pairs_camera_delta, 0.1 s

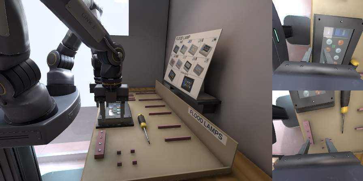R -84 99 495, -2 95 30, 100 0 8, 55. L -177 75 724, -3 95 30, 99 -2 15, 38. Base. Camera 365, 2 -95 -30

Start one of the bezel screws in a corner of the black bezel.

R: position x=-26 y=+14 z=+26 rotation rx=-0.3 ry=+15.2 rz=+4.8 grip=-35 | L: position x=-1 y=-31 z=+28 rotation rx=+0.0 ry=-0.1 rz=+0.1 | base forward=+0 left=+0 turn_left=+0.0
